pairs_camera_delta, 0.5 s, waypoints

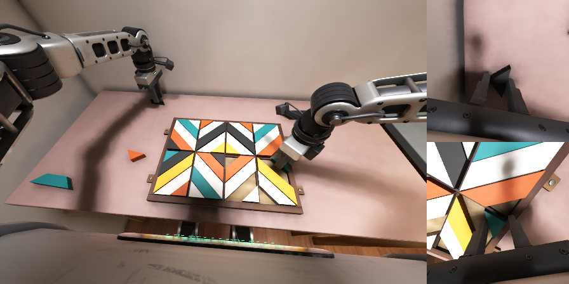R 212 53 425, 0 57 82, 76 -53 37, 37. L -236 -192 605, 0 57 82, -18 81 -56, 29. Base. Head 4 55. Camera 415, 0 -57 -82

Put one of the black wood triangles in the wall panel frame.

R: position x=+1 y=-9 z=-11 rotation rx=+0.0 ry=+0.9 rz=+1.3 grip=+8 | L: position x=+1 y=-14 z=-22 rotation rx=+0.0 ry=-0.1 rz=-0.2 grip=-10 | base forward=+0 left=+0 turn_left=+0.0 | head pan=+0.0 tilt=-0.1
